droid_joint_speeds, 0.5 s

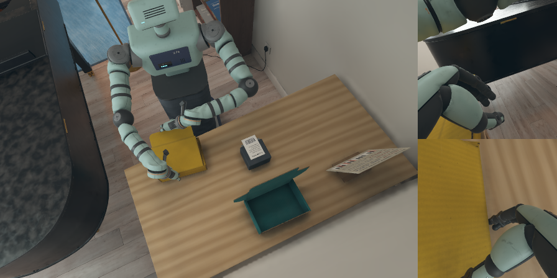R joints 83 27 -58 42 115 -109 23, 594 -137 95, -52 -31 -80, 55 59 -59, 81, tips 13 -10 103, 18 89 104, 3 89 105. L joints 78 35 -67 100 119 -53 18, 385 -102 172, -47 -27 -84, -31 94 -13, 20, tips 13 -23 104, 18 -56 105, 4 -56 106. Torso joints 223. Base. Camera 987 101 1250, -40 -1 -92, 21 97 -11

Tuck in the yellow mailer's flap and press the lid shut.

[0.01, -0.01, 0.00, -0.03, 0.00, 0.00, -0.02, 0.00, 0.000, 0.000, 0.000, 0.000, 0.000, 0.000, 0.000, 0.000, 0.000, -0.14, -0.02, -0.15, 0.13, -0.73, 0.26, 0.01, 0.75, 0.000, 0.000, 0.000, 0.000, 0.000, 0.000, 0.000, 0.000, 0.000, 0.000, 0.000, 0.000, 0.000]
